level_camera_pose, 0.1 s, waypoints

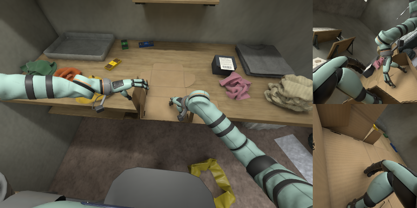R 96 560 347, 1 100 0, -50 0 86, 74, tips 13 -4 104, 18 83 105, 4 83 105. L -77 409 336, 54 82 18, -77 57 -28, 72, tips 13 3 105, 18 -82 105, 3 -81 105. Base. Head 6 49. Camera 1374, -1 82 57, 100 1 0
R524640337501600500450500586074t500500500i500500500m500500500 L481602334554582518423557472072t500500500i500500500m500500500 B500500500 E500500

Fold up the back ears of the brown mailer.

R524642337502600498450503586076i500501500m499504502 L482597337536592514415538464070i500501501 E504495
